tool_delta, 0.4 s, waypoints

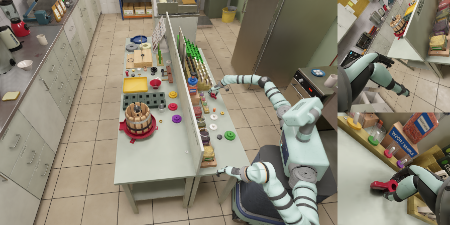R 404 1199 1307, 0 100 -1, -99 0 10, 31, tips 13 17 104, 18 60 105, 3 61 105. L 282 879 387, 0 100 0, 89 0 -46, 78, tips 13 6 104, 18 -85 105, 3 -84 105. Base. Camera 1221, 0 74 67, 100 0 0

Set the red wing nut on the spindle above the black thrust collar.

R518492426500500500486t502521494i499486496m500493498 L500500500500500500500t500500500i500501499m500500500 B500499500
